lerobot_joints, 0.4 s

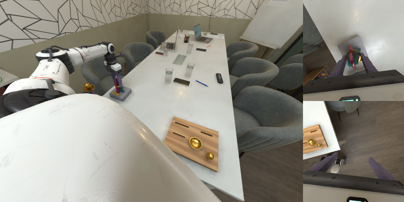R joints 113 58 -94 92 -77 105 -145, 465 -345 343, 0 0 -100, 0 -100 0, 128. L joints 49 82 -56 56 90 -81 -19, 353 706 119, 0 0 -100, 15 -99 0, 57. Torso joints 378. Base. Head 48 47. Camera 123 60 597, 46 51 -73, 75 -67 0
{"right_j1.pos": 112.9, "right_j2.pos": 58.2, "right_j3.pos": -94.4, "right_j4.pos": 91.9, "right_j5.pos": -77.2, "right_j6.pos": 104.6, "right_j7.pos": -145.0, "right_grip.pos": 100, "left_j1.pos": 49.0, "left_j2.pos": 82.5, "left_j3.pos": -56.5, "left_j4.pos": 55.7, "left_j5.pos": 89.8, "left_j6.pos": -81.0, "left_j7.pos": -19.5, "left_grip.pos": 45, "t1.pos": 378.0, "forward.pos": 0.0, "left.pos": 0.0, "turn_left.pos": 0.0, "pan.pos": 48.3, "tilt.pos": 46.8}

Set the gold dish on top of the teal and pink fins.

{"right_j1.pos": 112.9, "right_j2.pos": 58.2, "right_j3.pos": -94.4, "right_j4.pos": 91.9, "right_j5.pos": -77.2, "right_j6.pos": 104.6, "right_j7.pos": -145.0, "right_grip.pos": 100, "left_j1.pos": 49.0, "left_j2.pos": 82.5, "left_j3.pos": -56.5, "left_j4.pos": 55.7, "left_j5.pos": 89.8, "left_j6.pos": -81.0, "left_j7.pos": -19.5, "left_grip.pos": 59, "t1.pos": 378.0, "forward.pos": 0.0, "left.pos": 0.0, "turn_left.pos": 0.0, "pan.pos": 48.2, "tilt.pos": 46.8}
